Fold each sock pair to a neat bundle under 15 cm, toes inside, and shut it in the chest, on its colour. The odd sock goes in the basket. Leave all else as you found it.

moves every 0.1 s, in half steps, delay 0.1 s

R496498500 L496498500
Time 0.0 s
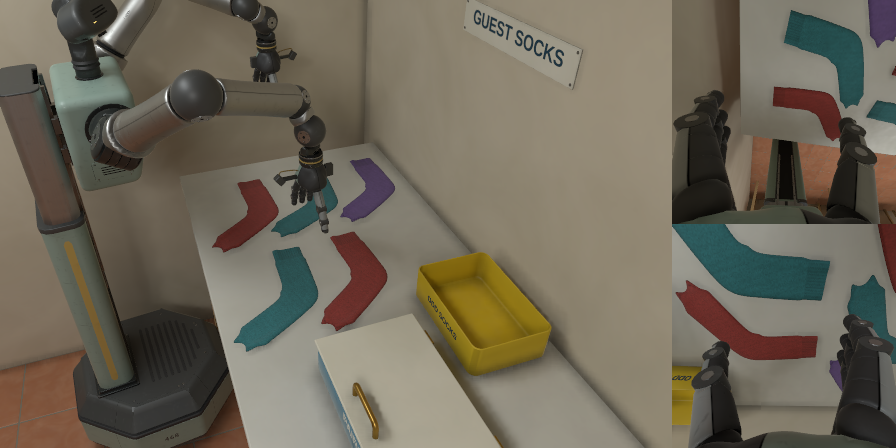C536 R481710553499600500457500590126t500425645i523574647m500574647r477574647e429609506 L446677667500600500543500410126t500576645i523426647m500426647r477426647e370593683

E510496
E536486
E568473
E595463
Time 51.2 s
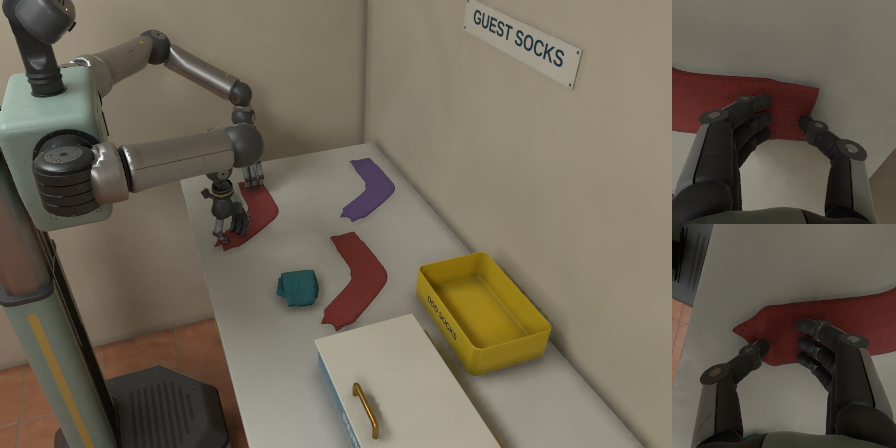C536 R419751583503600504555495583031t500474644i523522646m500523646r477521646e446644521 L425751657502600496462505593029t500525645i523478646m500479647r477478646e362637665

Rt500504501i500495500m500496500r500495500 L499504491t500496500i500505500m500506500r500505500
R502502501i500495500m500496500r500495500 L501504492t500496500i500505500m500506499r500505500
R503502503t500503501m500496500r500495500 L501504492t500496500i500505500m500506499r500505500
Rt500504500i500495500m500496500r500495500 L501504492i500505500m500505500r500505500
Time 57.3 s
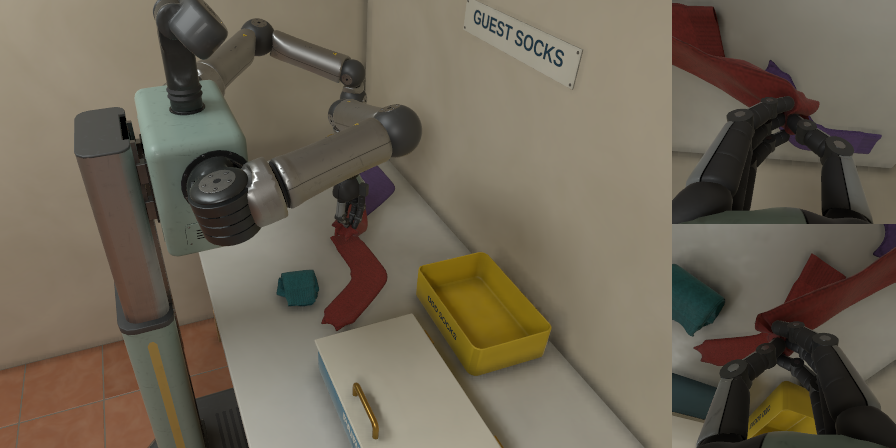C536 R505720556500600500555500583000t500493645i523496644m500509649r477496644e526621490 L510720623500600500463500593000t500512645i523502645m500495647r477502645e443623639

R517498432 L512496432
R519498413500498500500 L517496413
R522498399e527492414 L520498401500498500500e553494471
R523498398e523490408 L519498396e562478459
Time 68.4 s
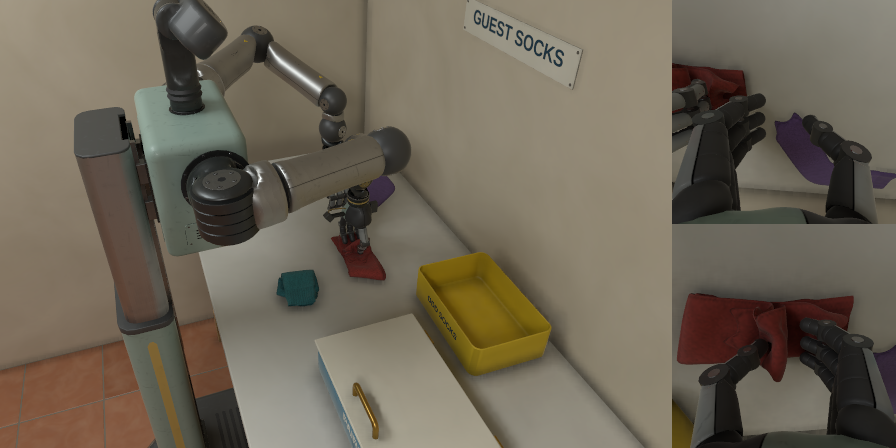C536 R510747566498600505461494592038t500472645i523527647m500527646r477526646e522636499 L495733603500600500461500592043t500531645i523471647m500470647r477471647e442628641

R504462484 L500500496
R512448462 L504504482
R515444437e530454441 L512510468499500497500
R519452413e535456423 L519516456
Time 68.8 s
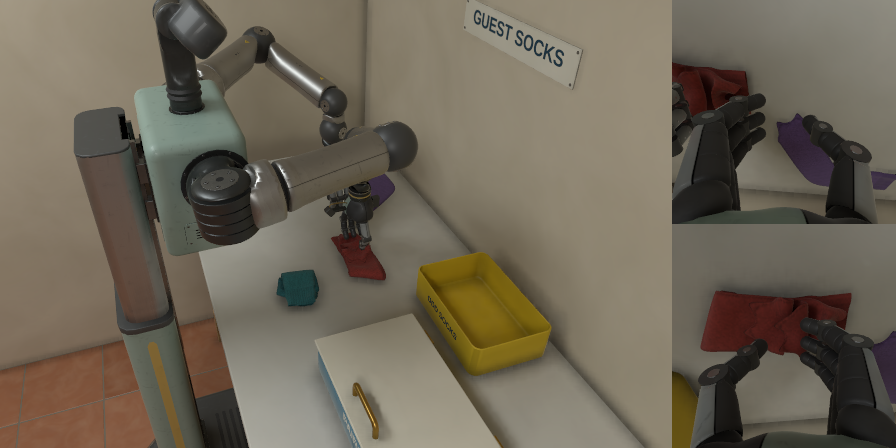C536 R512738561498600506461494592038t500472645i523527647m500527646r477527646e525631494 L496734601500600499461501592043t500531645i523471647m500470647r477471647e443628640

R522468399e534466413 L521520450496500499500
R522476393e531472405 L522520446496500499500
R521478397e525478405 L521520448496500499500
R518478404e519482409 L521520450496500499500
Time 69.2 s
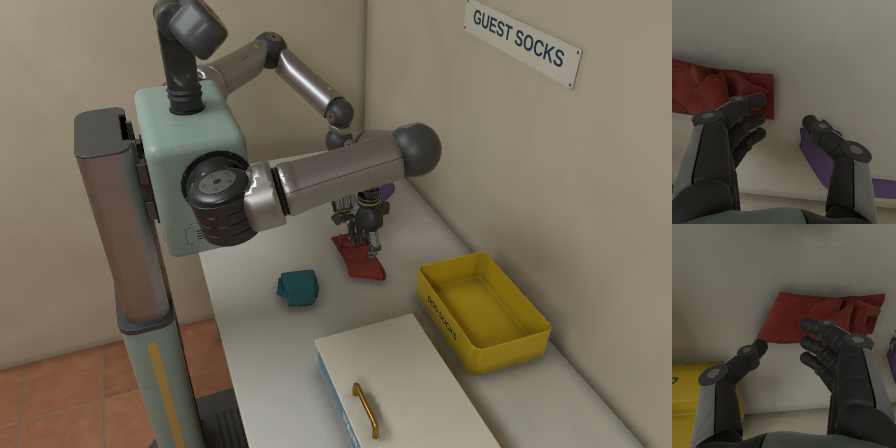C536 R518731537498600506461494592038t500471645i523527647m500527646r477527646e533622470 L501739589501600497461503592043t500531645i523471647m500470647r477471647e453632635

R516480416e510480421 L518522451496500499500
R511486436 L515526459
R507490458 L511530470499500497500
R502496482 L507530481499500497500
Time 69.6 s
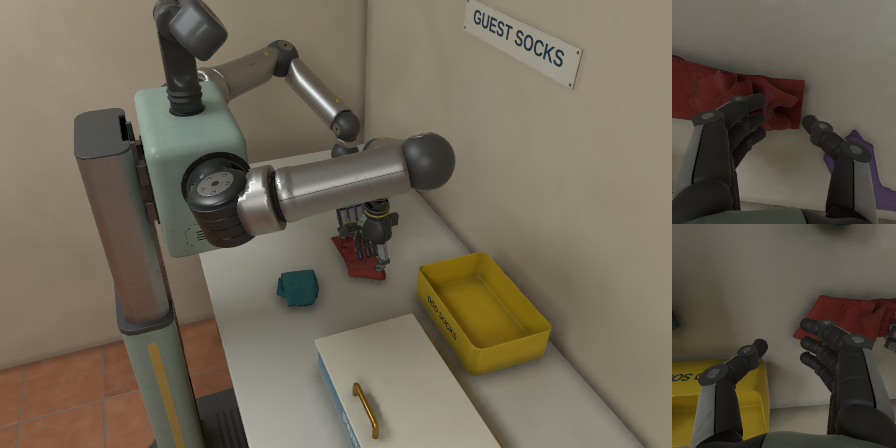C536 R520728523498600506461494592038t500471645i523527647m500527646r477527646e534619456 L505744581502600495461505592043t500531645i523471647m500470647r477471647e460636631

R500498494 L503532486e520516486
L502526490
L502518494
L500510496
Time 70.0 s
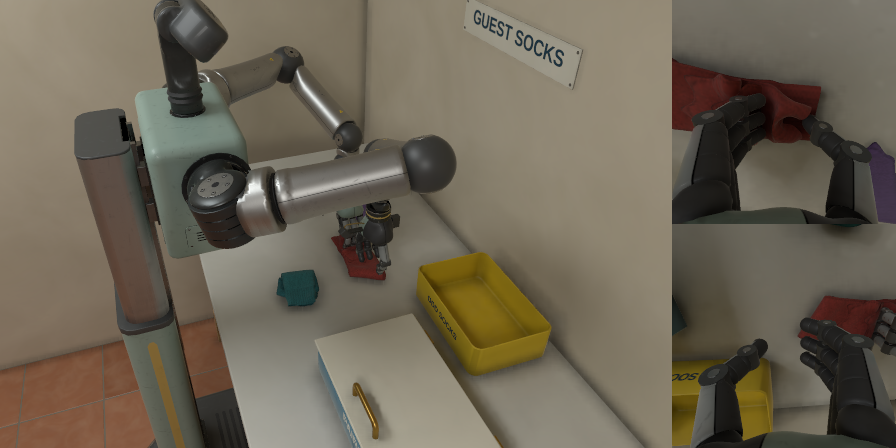C536 R521728523498600505461494592038t500471645i523527647m500527646r477527646e534619455 L506750579502600495461506592043t500531645i523471647m500470647r477471647e462638629

hold
hold
R500500500 Li500499500
hold
Li500498500
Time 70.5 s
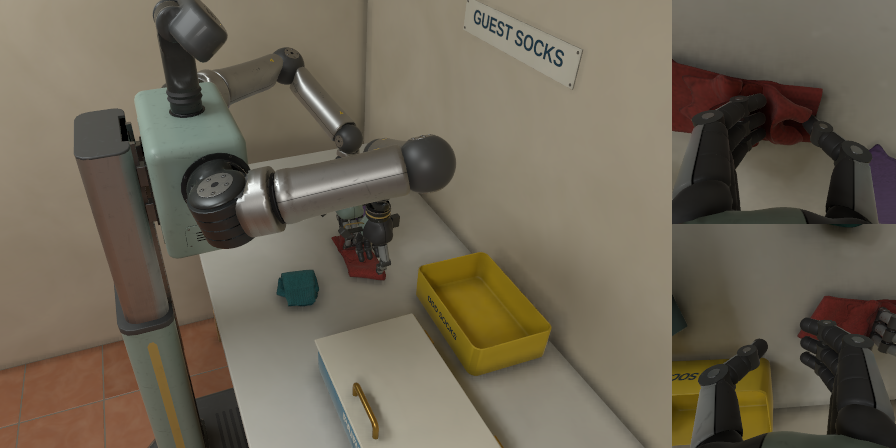C536 R521728523498600505461494592038t500471645i523527647m500527646r477527646e534619455 L506750579503600495461506592043t500531645i523471646m500471646r477471647e463639629

Lr500499500
hold
R500494496 Lt500498501i500501501m500502501r500502500
R500480487 L499504497t500495501i500504501m500505501r500505500
R500466477 L500504496t500495500m500505500r500505500
R500456470 L500504494t500495500i500505500m500506500r500505500
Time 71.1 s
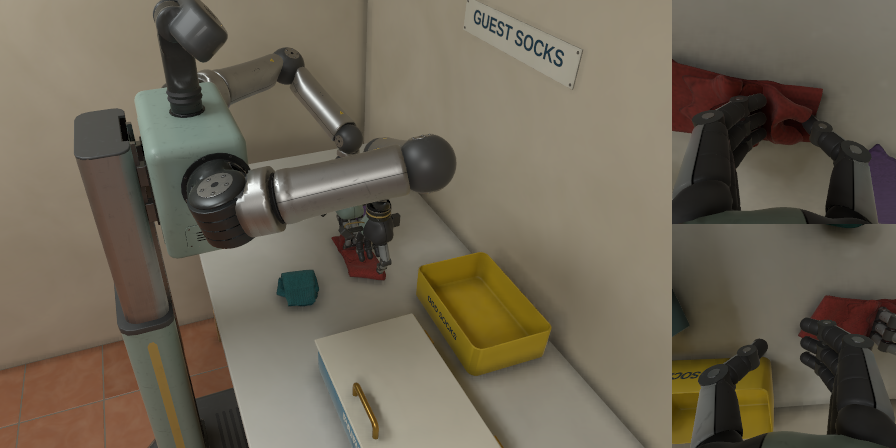C536 R521725521498600505461494592038t500471645i523527647m500527646r477527646e534616452 L506750579503600495461506592038t500530645i523473647m500473647r477474647e463639628

R502452465 L500504494t500494500i500506500m500506500r500505500
R505454457 L500504494i500505500m500505500r500505500
R507460453 L500504496t500495500i500505500m500506500r500505500
R507468447e487480444 L500504496t500495500i500505500m500506500r500505500
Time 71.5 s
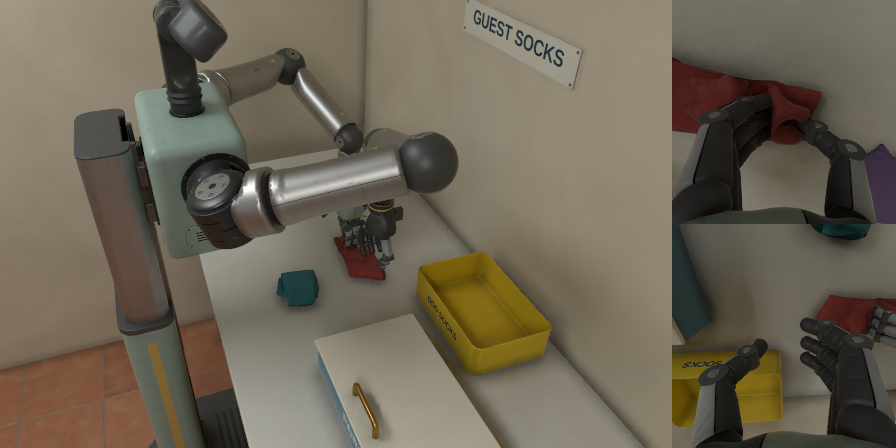C536 R522716514498600506461494592038t500471645i523527647m500527646r477527646e533612444 L507750577503600495461506592028t500525645i523478647m500479647r477478647e464639628

R508474450e487482444 L500504496t500495500i500505500m500506500r500505500
R506480460e489488455 L498504495t500495500i500505500m500506500r500505500
R504488472 L500504496t500495500i500505500m500506500r500505500
R501496485 L499504497t500495500i500505500m500506500r500506500
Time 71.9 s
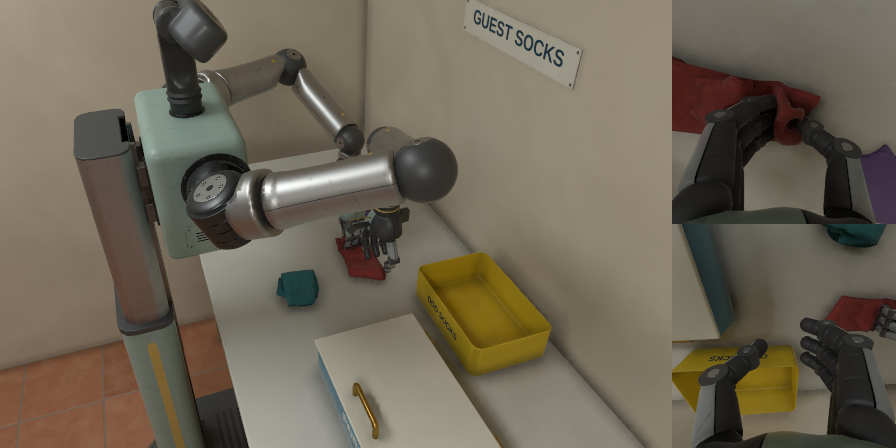C536 R524710504498600506461494592038t500471645i523527647m500527646r477527646e530608432 L507750576503600495461506592018t500520645i523483646m500485647r477483647e464640627

L499504497t500495500i500505500m500506499r500506500
L497504497t500495500i500505500m500507499r500506500
R499498502 L497504497t500494499i500505500r500506499
L499504497i500505500m500506499r500506499
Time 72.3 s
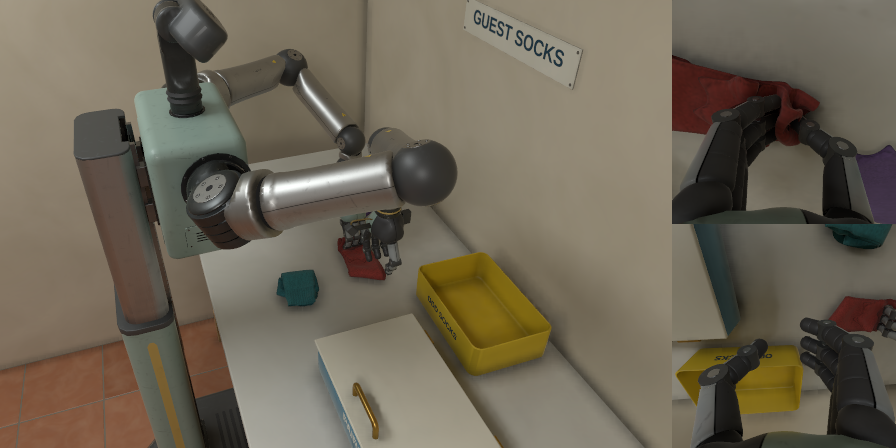C536 R524710502498600506461494592038t500471645i523527647m500527646r477527646e529608431 L508750575503600495461506592008t500516645i523489646m500490647r477489647e465640627

L499504497t500495500i500505500m500506500r500506500
L499504497t500499500i500505500r500505500
L499504497i500505500m500506499r500505500
L499506497t500499499i500505500m500501499r500506499
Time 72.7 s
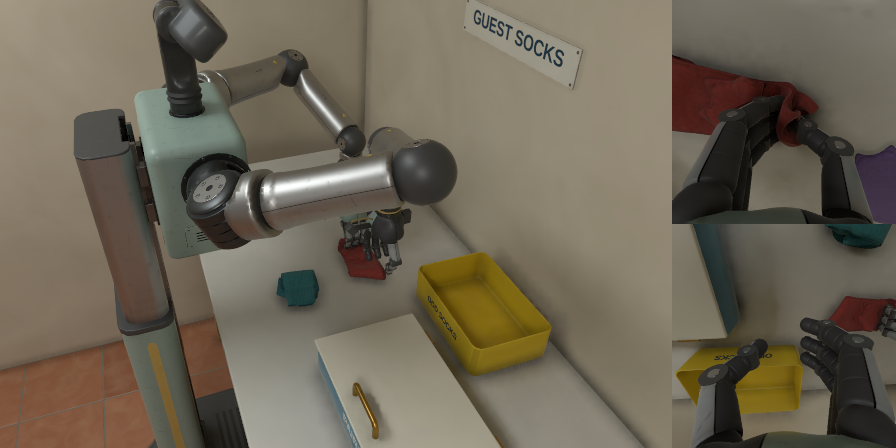C536 R524710502498600505461494592038t500471645i523527647m500527646r477527646e529608431 L508750574503600495461506592004t500515646i523494647m500493648r477495647e466640626

L500500496t500497499i500503500m500503499r500502500
L498484495t500493498i500501499m500504499r500502499
L499464491t500490496i500502498m500506498r500503498
L504446482t500488496i500503498m500508497r500504498
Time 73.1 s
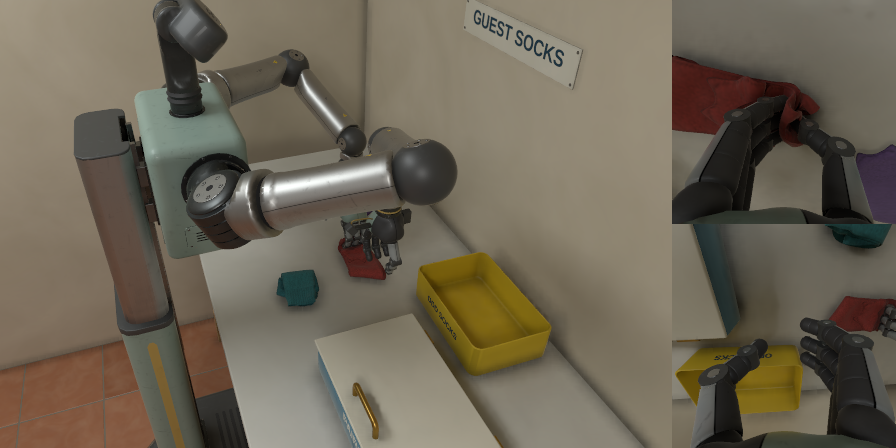C536 R524710502498600505461494592038t500471645i523527647m500527646r477527646e529608431 L508748573503600495461506592003t500515646i523497646m500494648r477498647e466638626

L507438469t500489496
L515438452e527466474
L519448437e542468456
L525466426
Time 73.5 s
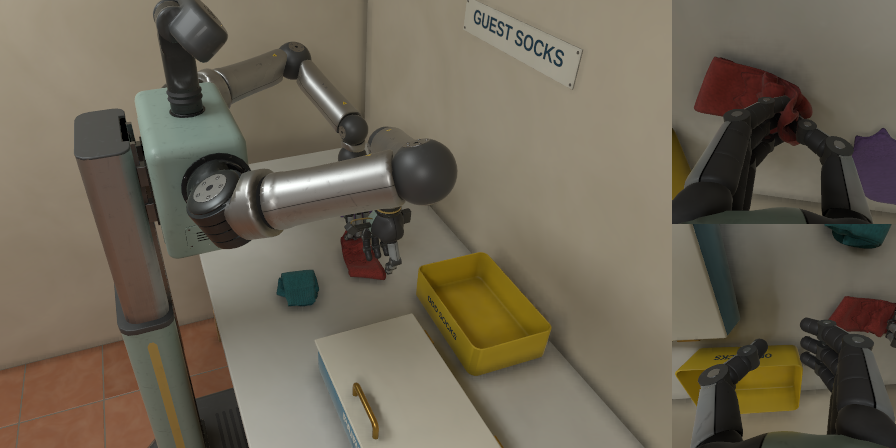C536 R524710502498600505461494592038t500471645i523527647m500527646r477527646e529608431 L510737567503600495461506592002t500513645i523499645m500493648r477500646e469633623

L527486422
L525510426
L522526434
L515536448
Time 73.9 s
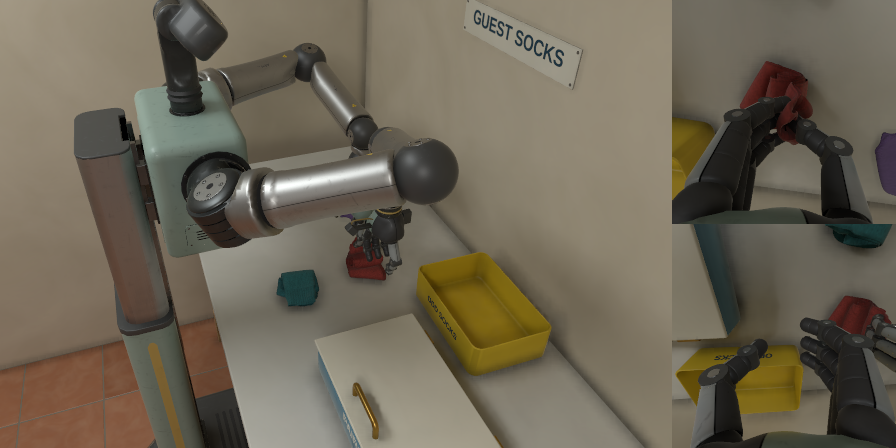C536 R524710502498600505461494592038t500471645i523527647m500527646r477527646e529608431 L516734551503600495461506592002t500513645i523499645m500493648r477500646e479632611

L510538461
L507534475
L504524484
L500512494
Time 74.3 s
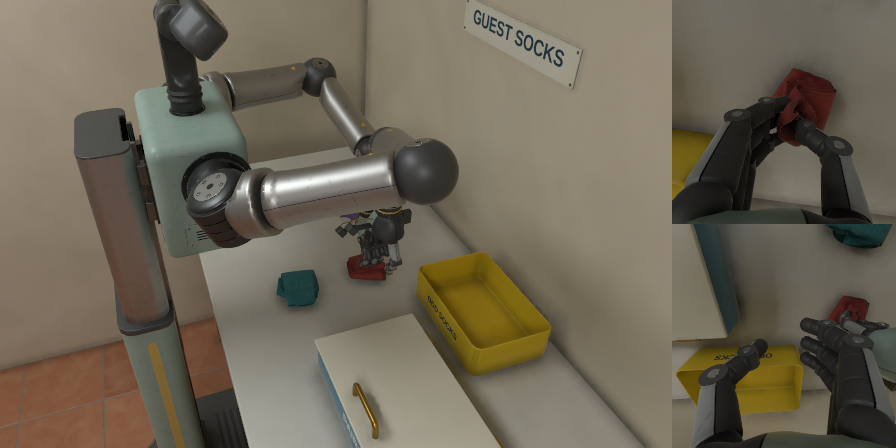C536 R524710502498600505461494592038t500471645i523527647m500527646r477527646e529608431 L520743542502600495461505592002t500513645i523499645m500492648r477500646e485639602

hold
hold
hold
hold
hold
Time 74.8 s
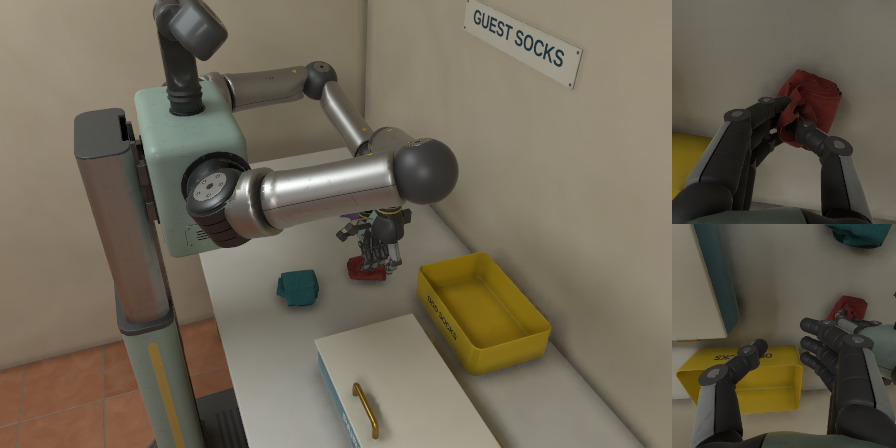C536 R524710502498600505461494592038t500471645i523527647m500527646r477527646e529608431 L520744541503600495461506592002t500512645i523499645m500492648r477500646e485639602

L497500501
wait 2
L498498499
L500498496t500494497i500497500m500505497r500497500
L500498494t500505499i500486501m500493498r500485501
L500500494t500515500i500480502m500483499r500481501
L500500494t500517500i500479501m500481499r500476501
